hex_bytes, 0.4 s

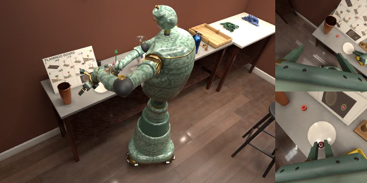R -187 1215 1355, -52 85 -2, -3 0 100, 20. L -273 963 1003, -49 83 27, 48 0 88, 110. Base. Camera 1289, 4 69 72, 100 -6 0

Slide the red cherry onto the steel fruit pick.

8A19973AF81C78583DFFF800800800800800800000800800800
